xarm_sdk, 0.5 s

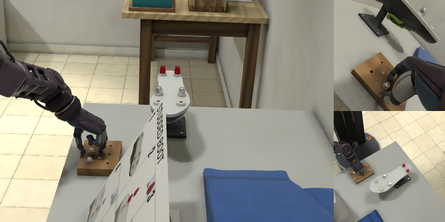R 428 -165 832, 0 0 -100, 98 18 0, 18, tips 12 18 104, 13 60 105, 5 37 62, -8 33 56, -18 32 50. Base. Camera 583 -1344 1499, 2 90 -43, 100 0 4
arm.set_servo_cartesian([427.9, -165.3, 832.1, 180.0, 0.1, 100.3])
arm.set_gripper_position(187)
arm.move_thumb(12.0, 18.3, 104.0)
arm.move_index(12.7, 60.4, 105.0)
arm.move_middle(5.2, 36.8, 62.1)
arm.move_ring(-8.1, 33.3, 55.6)
arm.move_little(-17.6, 32.5, 49.7)
base.move(0.0, 0.0, 0.0)

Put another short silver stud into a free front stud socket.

arm.set_servo_cartesian([428.0, -165.6, 831.7, 180.0, 0.0, 99.8])
arm.set_gripper_position(110)
arm.move_thumb(12.5, 23.8, 104.0)
arm.move_index(12.7, 54.6, 105.1)
arm.move_middle(5.2, 36.9, 62.3)
arm.move_ring(-8.2, 33.8, 54.9)
arm.move_little(-17.4, 32.4, 49.7)
base.move(0.0, 0.1, 0.0)
